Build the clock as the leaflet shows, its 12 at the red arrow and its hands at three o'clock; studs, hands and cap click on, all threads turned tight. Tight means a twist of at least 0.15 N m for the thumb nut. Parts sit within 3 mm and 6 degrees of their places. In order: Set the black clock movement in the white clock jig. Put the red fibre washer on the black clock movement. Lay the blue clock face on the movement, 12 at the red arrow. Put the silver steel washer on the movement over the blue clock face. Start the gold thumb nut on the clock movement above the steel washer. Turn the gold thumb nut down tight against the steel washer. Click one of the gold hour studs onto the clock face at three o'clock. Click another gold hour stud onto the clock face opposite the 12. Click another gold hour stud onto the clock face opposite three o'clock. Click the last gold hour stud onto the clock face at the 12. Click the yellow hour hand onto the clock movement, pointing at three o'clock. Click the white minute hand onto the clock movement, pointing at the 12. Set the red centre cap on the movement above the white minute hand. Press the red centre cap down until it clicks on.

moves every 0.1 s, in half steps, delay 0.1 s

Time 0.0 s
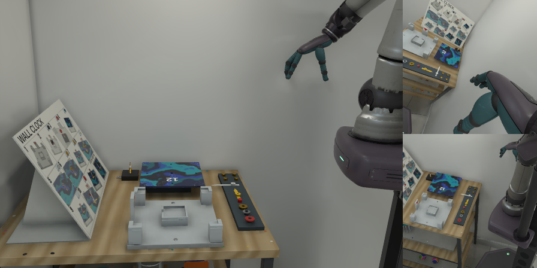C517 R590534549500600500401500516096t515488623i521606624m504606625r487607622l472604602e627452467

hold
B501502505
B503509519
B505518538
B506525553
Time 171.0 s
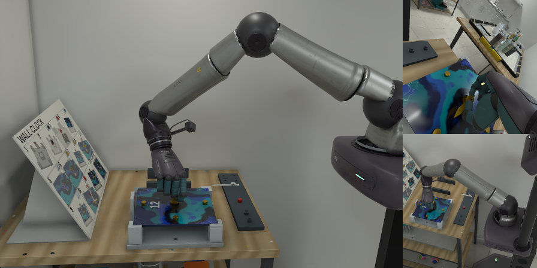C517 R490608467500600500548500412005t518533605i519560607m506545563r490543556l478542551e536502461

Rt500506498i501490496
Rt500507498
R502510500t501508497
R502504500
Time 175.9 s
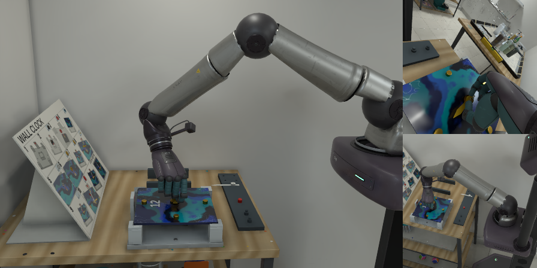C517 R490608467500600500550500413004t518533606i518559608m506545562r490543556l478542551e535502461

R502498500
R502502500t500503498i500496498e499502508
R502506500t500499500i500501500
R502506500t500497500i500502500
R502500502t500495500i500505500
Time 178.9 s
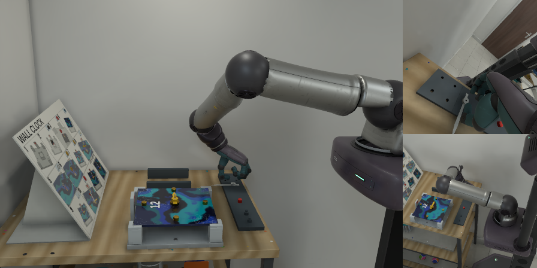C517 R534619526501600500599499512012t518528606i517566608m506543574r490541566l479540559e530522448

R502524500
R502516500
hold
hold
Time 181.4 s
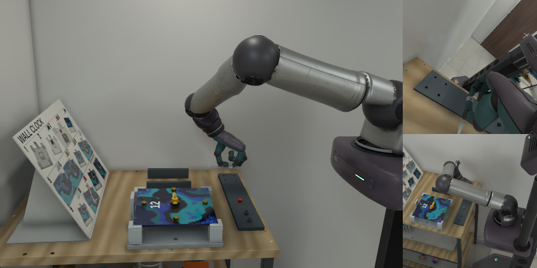C517 R529604519500600500599500512003t518533606i519559608m507544564r490541557l478541552e533514442

R418486388t500506497i501493496m500501499
R417496384i501492496l500500499
R415498383t501507497r500501499
R415500383t501508496i502491495
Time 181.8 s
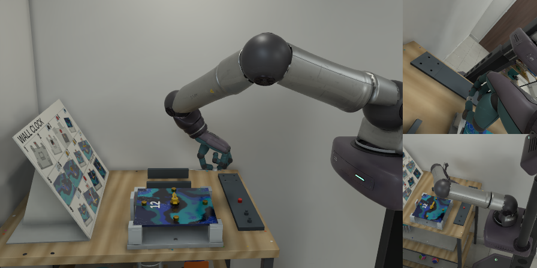C517 R515601501501600500599499512004t518533606i518559608m507545563r490542557l478542551e536512433

R417500384t501507497i502492496
R417500384t500506497i501493496
R417500384t500507497i501492496
R417502386t500508496i501491495
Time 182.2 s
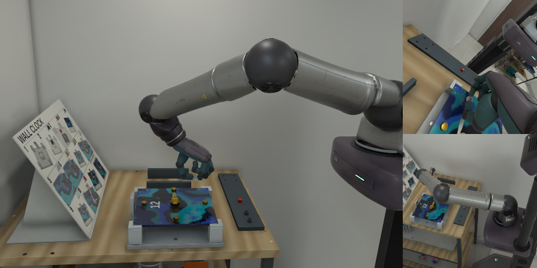C517 R501601482501600500599499512004t518533606i518559608m507545563r490543556l478542551e538514427

R432504406
R457508441
R482508473
Rt501507497i502492496
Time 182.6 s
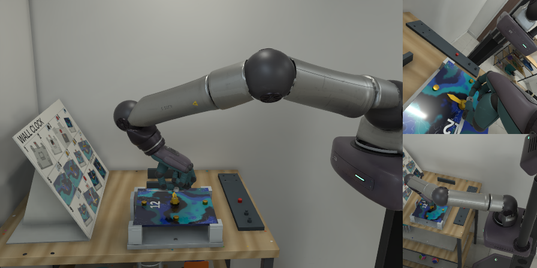C517 R491602467501600500599499512004t517533606i518559608m507545563r490543556l478542551e537519425

Rt500504498i501495497m500500499
R502500502t500503498i501496497
Rm500499500
Rm500500501l501500501
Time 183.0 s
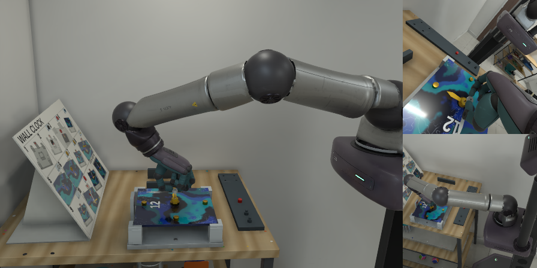C517 R490603467501600500599499512004t518533606i518559608m507545562r490543556l478542551e537520425

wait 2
R501498504i501495498
hold
Rm500500499
hold
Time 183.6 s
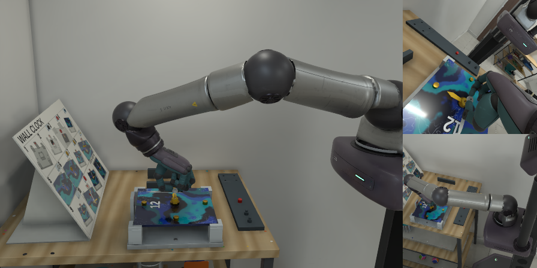C517 R490603467500600500599500512004t518533606i519559608m507545563r490543556l478542551e537520426

Rt501504498i501494497l500500499
Rt501505498i501493497
Rt500505498
hold
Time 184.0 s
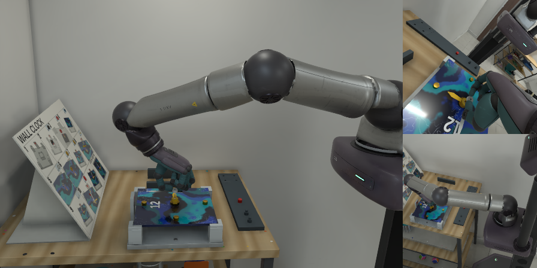C517 R490603467500600500599500512004t518533606i519559608m507545562r490543556l478542551e537520426

R504500503500502500500
R502502502500504500500
R502504502
R502506502500504500500
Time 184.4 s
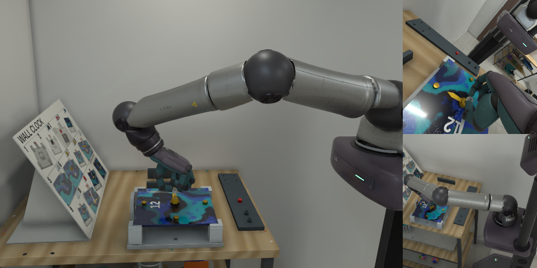C517 R490603467501600500599499511004t517533607i519558608m507545562r490543556l478542551e537520426

R502508500
R504510501
R502512500
R502512502
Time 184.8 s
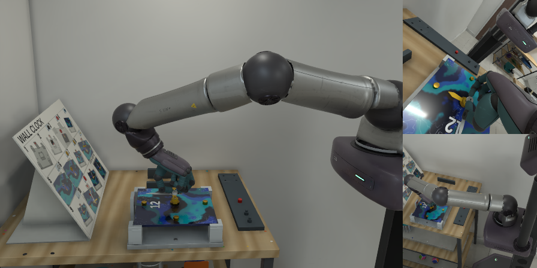C517 R490604467501600500600499509004t517533607i519558608m507545562r490543556l478542551e537521426

R502514502
R502514502
hold
hold
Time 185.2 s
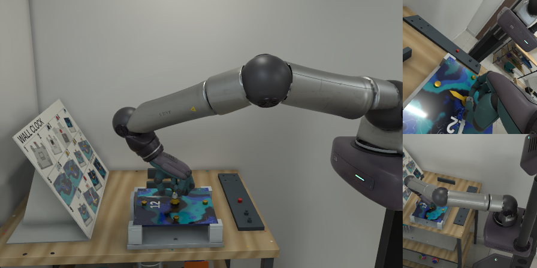C517 R490607467501600500600499509004t517533607i519558608m507545562r490543556l478542551e536522426

Rt501507497i501493496
Rt501508496i501492495
Rt501509496i501491495
Ri502490495
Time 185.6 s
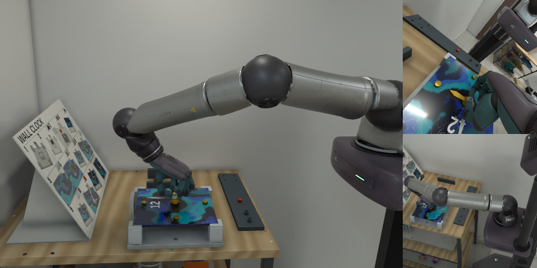C517 R490607467501600500600499509004t517533607i518558608m507545562r490543556l478542551e536522427

R502506502t501508496i502491495
R502508502500502500500
R502512502t501507497i501492496
R504518503
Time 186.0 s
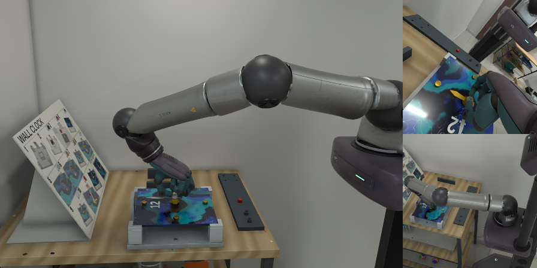C517 R490607467501600500600499509004t517533606i519559607m507545562r490543556l478542551e536522427

R504524503
R504528503t501506498i501492497
R504530503t501506498i501493498
R504530503
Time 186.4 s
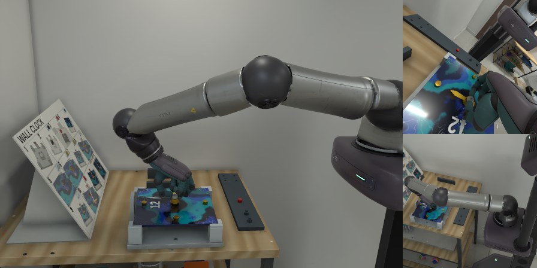C517 R490607467500600500600500508004t517533605i518559607m507545562r490543556l478542551e536523427

R504528503
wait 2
R504518503t501507498i501491498
R504508503
R504498503
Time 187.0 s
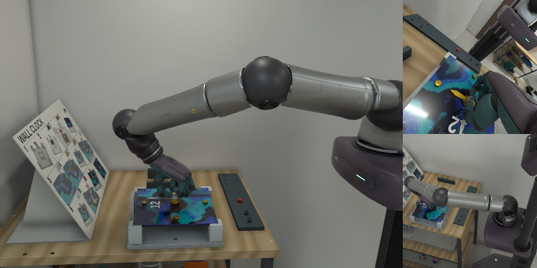C517 R490608467500600501600500508004t517533605i518559606m507545562r490543556l478542551e536523427

R504490503
R504488503
Rt501508496
hold
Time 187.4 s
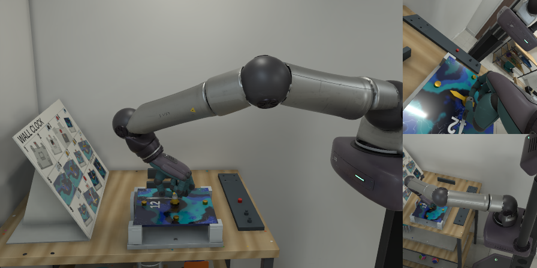C517 R490607467501600500600499508004t517533607i518558608m507545562r490543556l478542551e536522427

hold
hold
hold
R502502502t501506497i501494497
R502506502t500502499i500498499
